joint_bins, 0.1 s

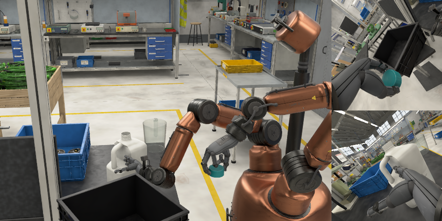R joints -22 66 -7 87 67 -82 53, 650 -124 182, 98 -17 -9, -17 -98 -5, 81, tips 13 -11 103, 22 118 85, 3 123 91, -14 118 86. L joints -4 -21 0 125 -36 44 27, 349 261 356, -1 0 -100, -98 -18 1, 40, tips 13 -13 105, 19 -65 105, 5 -65 105, -8 -36 47. Torso joints 174. Camera 614 1250 897, -11 -94 -33, -99 11 0

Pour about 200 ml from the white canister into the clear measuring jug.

131 129 126 124 125 132 127 255 128 128 128 128 128 128 128 128 128 128 128 128 128 128 128 128 128 128 128 78 128 128 128 128 128 128 128 128 128 128 128 128 128
